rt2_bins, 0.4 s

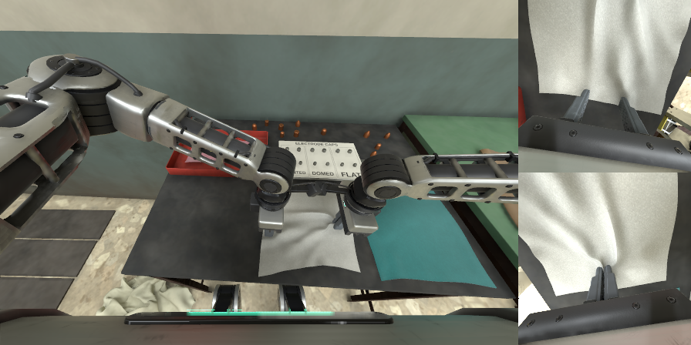R 287 -208 13, 0 0 -100, 100 -9 0, 2. L 291 -27 25, 0 0 -100, -100 9 0, 54. Base. Head 0 52. Camera 115 0 455, 61 0 -79, 0 -100 0

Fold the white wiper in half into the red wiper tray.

0 128 128 128 128 128 128 250 129 128 120 128 128 128 131 128 128 128 128 128
